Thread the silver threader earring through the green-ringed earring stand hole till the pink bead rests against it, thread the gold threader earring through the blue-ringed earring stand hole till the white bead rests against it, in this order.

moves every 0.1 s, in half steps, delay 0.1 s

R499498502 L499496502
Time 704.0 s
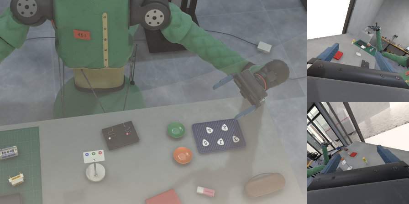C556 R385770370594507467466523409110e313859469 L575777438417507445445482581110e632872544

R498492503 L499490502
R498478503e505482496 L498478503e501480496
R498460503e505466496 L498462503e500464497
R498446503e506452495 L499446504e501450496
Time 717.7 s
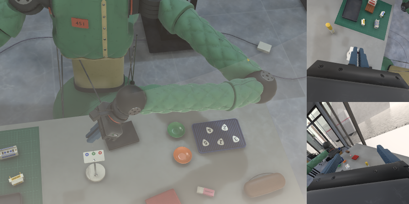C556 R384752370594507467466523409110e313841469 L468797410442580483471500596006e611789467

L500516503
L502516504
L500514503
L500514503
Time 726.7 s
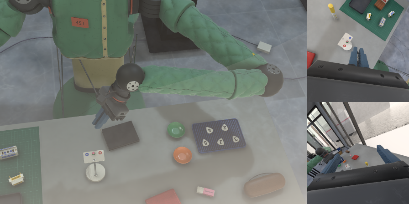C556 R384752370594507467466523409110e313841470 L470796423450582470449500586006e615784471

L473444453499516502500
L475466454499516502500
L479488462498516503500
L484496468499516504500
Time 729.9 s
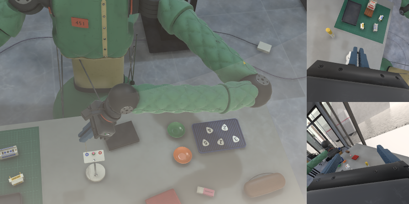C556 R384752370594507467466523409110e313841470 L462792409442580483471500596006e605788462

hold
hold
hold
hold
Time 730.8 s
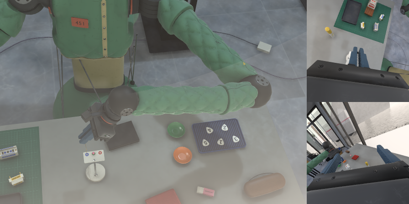C556 R384752370594507467466523409110e313841470 L463796409442580483471500596006e606790463

L500520503
L502516504
L503514502e502508501
L503514502
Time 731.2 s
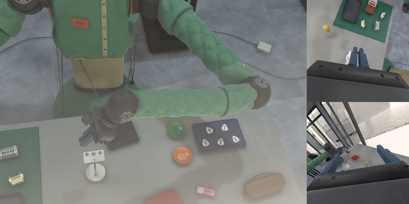C556 R384752370594507467466523409110e313841470 L462800409442580483471500596006e606792463

L502512501
L502512501
L502514501
L503514502
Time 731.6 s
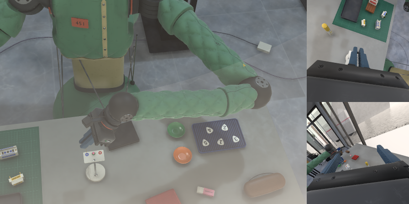C556 R384752370594507467466523409110e313841470 L462803409442580483471500596006e607792464

L502514504
L502514504
L500516503
L502516501
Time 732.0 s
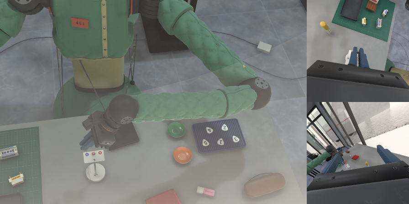C556 R384752370594507467466523409110e313841470 L462807409442580483471500596006e607794464

L502516501
L502518501
L500518503
L502518504
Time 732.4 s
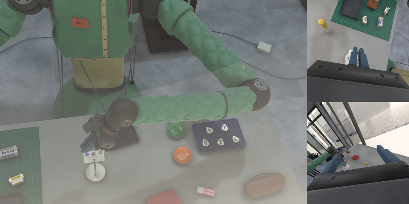C556 R384752370594507467466523409110e313841470 L462811409442580483471500596006e607797465

L502518504
L503518502
L502516501
L502514501
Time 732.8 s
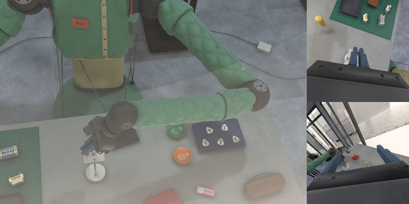C556 R384752370594507467466523409110e313841470 L463816409442580483471500596006e608800466

L500512503
L500510503
L500508503
L503506502
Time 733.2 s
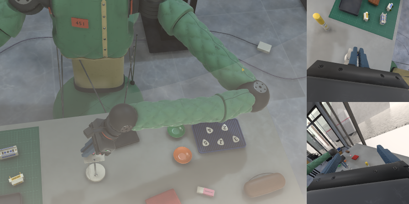C556 R384752370594507467466523409110e313841470 L462818409442580483471500596006e608801466

L503502502
hold
hold
hold
L500498503500500500511
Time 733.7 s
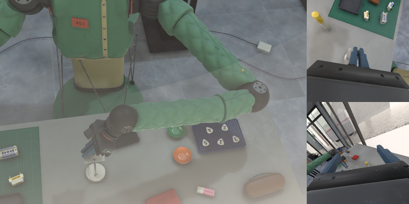C556 R384752370594507467466523409110e313841470 L463820409442580483471500596006e608801466

hold
hold
hold
L503496502
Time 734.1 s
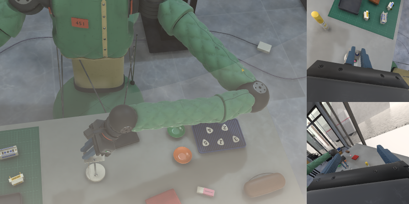C556 R384752370594507467466523409110e313841470 L462820409442580483471500596017e608801466

L503490502
L503482502
L505462504
L514442505500500500511
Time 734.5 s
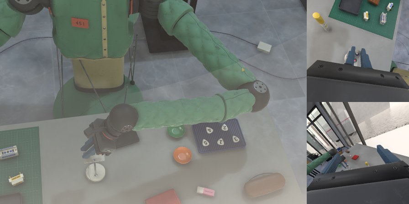C556 R384752370594507467466523409110e313841470 L463818409442580483471500596017e608801466

L533426512e519468512
L552420517499500502522e529464524
L567424520e543466537
L573432522500500500510e539476539
